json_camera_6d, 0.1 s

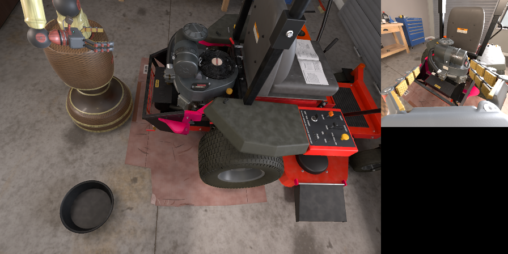R -394 -426 1052, 79 -23 57, 53 72 -45, 132. Camera 1727, 11 -50 -86
{"arm": {"position": [-0.394, -0.426, 1.052], "rotation": [0.306, -0.658, -0.688, 0.531, 0.718, -0.450], "gripper": 0.132}}

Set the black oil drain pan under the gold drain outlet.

{"arm": {"position": [-0.396, -0.419, 1.064], "rotation": [0.306, -0.660, -0.686, 0.531, 0.717, -0.452], "gripper": 0.132}}
